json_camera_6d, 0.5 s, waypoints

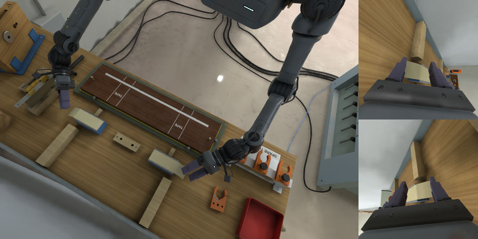R -503 -60 791, 9 100 2, -63 5 77, 58. L 38 222 733, -86 50 13, -45 -61 -66, 58. Base. Camera 812, 11 -41 -90
{"right": {"position": [-0.503, -0.060, 0.791], "rotation": [-0.770, 0.085, -0.632, -0.631, 0.045, 0.775], "gripper": 0.058}, "left": {"position": [0.038, 0.222, 0.733], "rotation": [0.250, 0.618, -0.745, -0.450, -0.607, -0.655], "gripper": 0.058}, "base": [0.000, 0.000, 0.000]}

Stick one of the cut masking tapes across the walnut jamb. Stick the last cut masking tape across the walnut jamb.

{"right": {"position": [-0.488, -0.042, 0.810], "rotation": [-0.763, 0.089, -0.641, -0.640, 0.042, 0.767], "gripper": 0.058}, "left": {"position": [0.019, 0.222, 0.756], "rotation": [0.255, 0.618, -0.744, -0.455, -0.602, -0.656], "gripper": 0.058}, "base": [0.000, 0.000, 0.000]}
